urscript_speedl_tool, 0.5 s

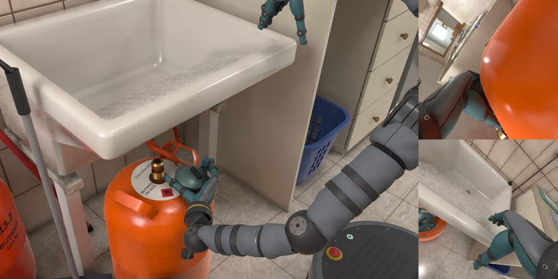R 186 395 932, 0 100 0, -72 0 70, 96, tips 15 -12 123, 21 106 124, 4 106 125, -13 107 122, -28 104 102. L -32 742 813, -58 -13 80, -78 -19 -59, 96, tips 15 12 123, 21 -106 124, 4 -106 125, -13 -107 122, -28 -104 102. Camera 1234, 2 61 79, 100 -4 0

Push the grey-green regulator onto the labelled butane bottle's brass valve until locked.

speedl(in_tool([0.000, 0.000, 0.000, 0.00, 0.00, 0.00]), a=5) # right
rq_move(0) # right
set_thumb([0.000, 0.000, 0.000]) # right
set_index([0.000, 0.000, 0.000]) # right
set_middle([0.000, 0.000, 0.000]) # right
set_ring([0.000, 0.000, 0.000]) # right
set_little([0.000, 0.000, 0.000]) # right
speedl(in_tool([0.000, 0.000, 0.000, 0.00, 0.00, 0.00]), a=5) # left
rq_move(52) # left
set_thumb([0.000, -0.029, 0.002]) # left
set_index([0.000, 0.032, 0.002]) # left
set_middle([0.000, 0.031, 0.000]) # left
set_ring([0.000, 0.031, 0.000]) # left
set_little([0.000, 0.017, 0.009]) # left
